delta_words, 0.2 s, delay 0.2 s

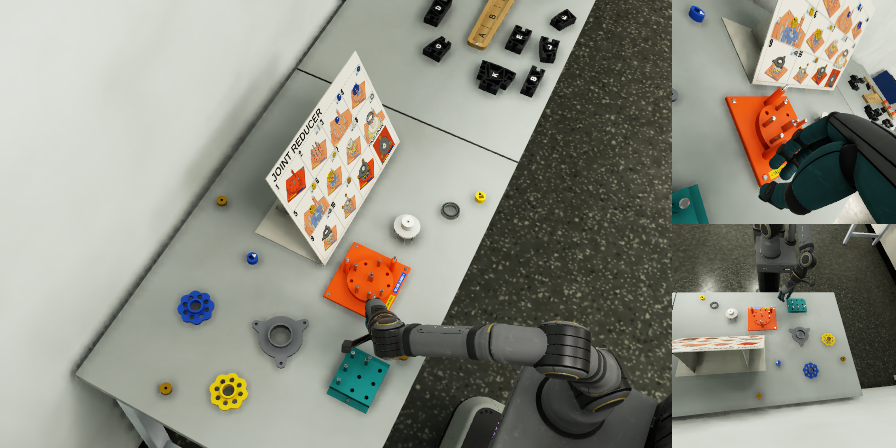R 143 1497 629, 0 100 0, -2 0 100, 14, tips 12 26 105, 18 52 105, 3 53 105. Base. Camera 1598, 4 86 51, 100 -4 0

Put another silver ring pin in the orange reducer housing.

R left 8 down 44 near 58 ccw 1t500500500i500500500m500500500 B500500500
